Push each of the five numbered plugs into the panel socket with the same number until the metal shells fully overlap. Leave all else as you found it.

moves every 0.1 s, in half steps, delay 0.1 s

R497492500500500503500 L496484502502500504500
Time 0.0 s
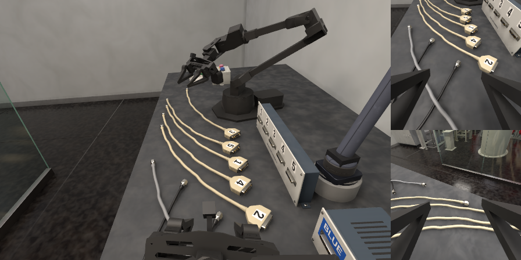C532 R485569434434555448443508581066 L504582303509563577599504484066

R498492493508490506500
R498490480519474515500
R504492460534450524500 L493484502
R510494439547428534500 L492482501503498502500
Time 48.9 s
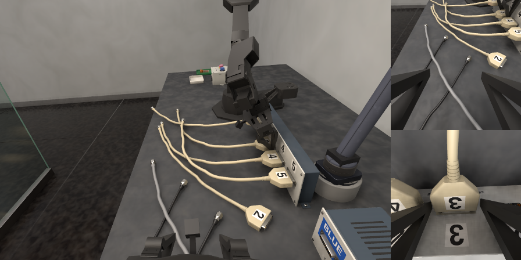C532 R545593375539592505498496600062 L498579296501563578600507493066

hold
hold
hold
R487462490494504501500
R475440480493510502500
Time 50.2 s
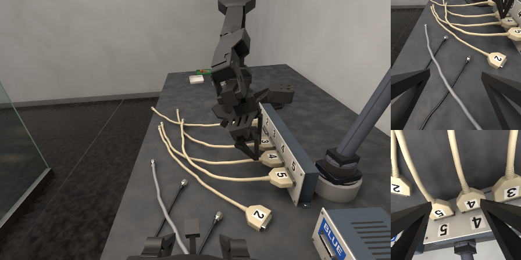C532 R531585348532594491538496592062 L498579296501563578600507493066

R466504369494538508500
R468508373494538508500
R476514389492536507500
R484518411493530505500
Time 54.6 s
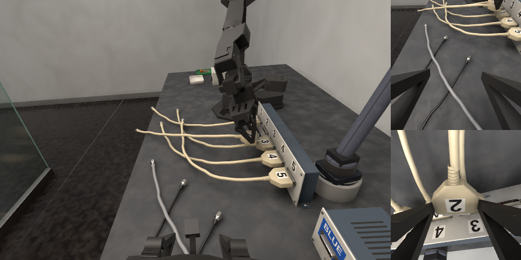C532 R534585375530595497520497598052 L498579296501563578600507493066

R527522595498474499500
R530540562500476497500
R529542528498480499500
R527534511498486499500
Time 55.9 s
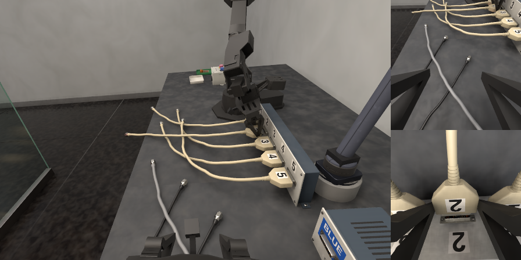C532 R540593391531595504499496600052 L498579296501563578600507493066

R512488494494500501500
R511488493
R509490495
hold
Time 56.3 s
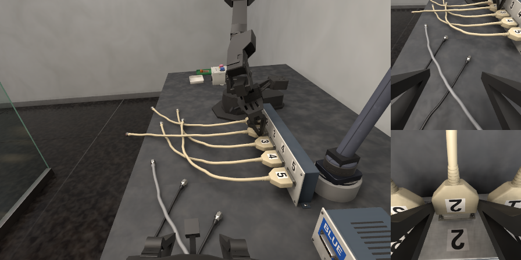C532 R542593391530595504499496600052 L498579296501563578600507493066

hold
R521492493497496498500
R535492495497494495500
R554492499499500492500
R569492503500502490500
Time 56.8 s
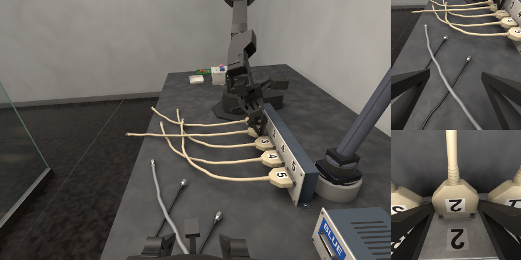C532 R542593391530595504499496600052 L498579296501563578600507493066

R574490503499484489500
R576490501497462488500
R574490503497474488500
R574490503502496488500
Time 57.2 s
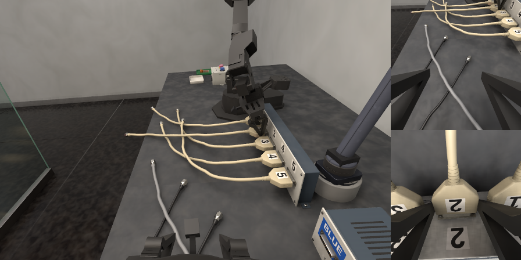C532 R543593391530595504499496600052 L498579296501563578600507493066

R576490504502494488500
R577490502499478489500
R574490503497474488500
R572490503499482489500
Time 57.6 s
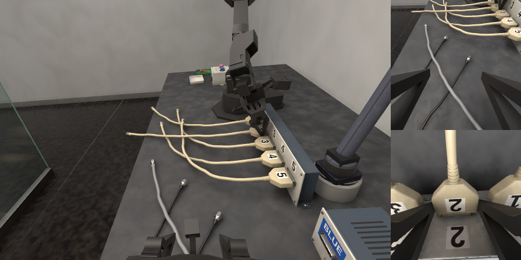C532 R543593391530595504499496600052 L498579296501563578600507493066

R572490503499484489500
hold
hold
R535490497497492495500
R506490492496498499510
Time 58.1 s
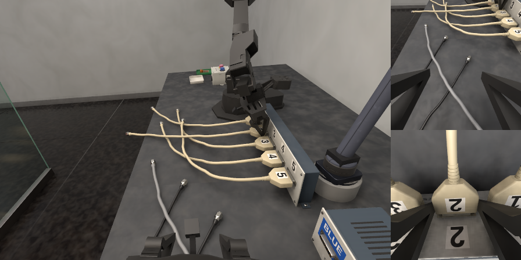C532 R543593391530595504499496600052 L498579296501563578600507493066

R499490492496500502500
hold
hold
hold
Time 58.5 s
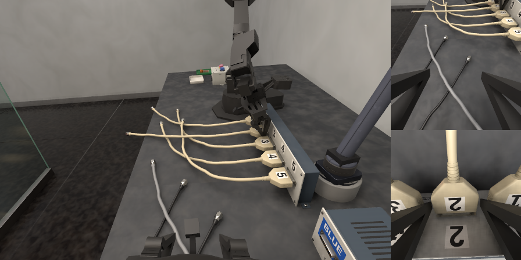C532 R544593391530595505498496600062 L498579296501563578600507493066

hold
R492466488494502501504
R485440483493502502500
R474408475
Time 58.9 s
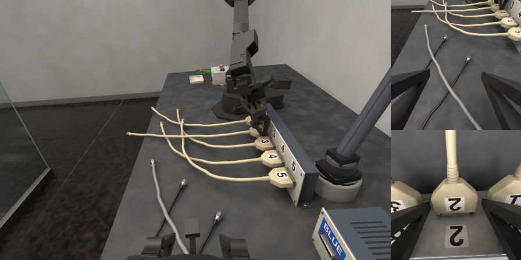C532 R543591391530595504499496600066 L498579296501563578600507493066

R470388466
R467384458
R467390451497500500500
R470402451
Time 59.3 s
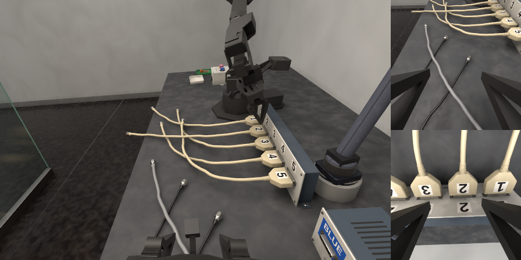C532 R538575386529596503499497600066 L498579296501563578600507493066

R474418456
R480436464
R484452472
R491468480
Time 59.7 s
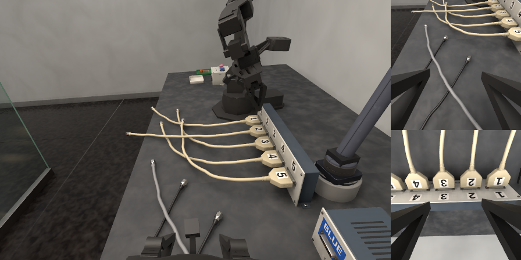C532 R535565380529596504499496600066 L498579296501563578600507493066

hold
R496486492
hold
hold
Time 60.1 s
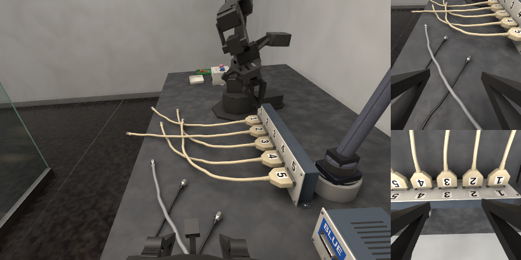C532 R535563379529596504499496600066 L498579296501563578600507493066

hold
hold
hold
hold
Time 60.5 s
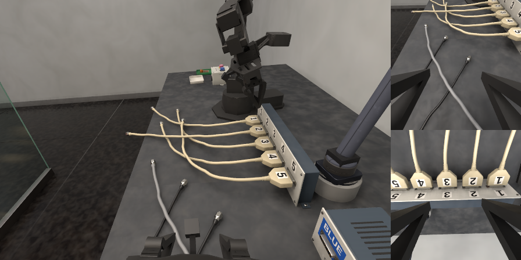C532 R535563379529596504499496600066 L498579296501563578600507493066

hold
hold
hold
hold
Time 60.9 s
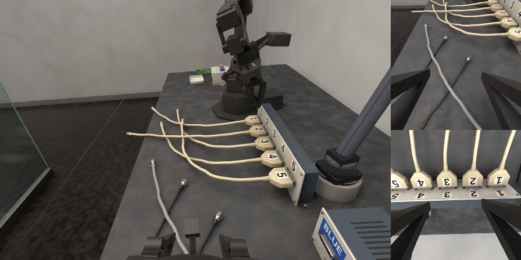C532 R535563379529596504499496600066 L498579296501563578600507493066

done
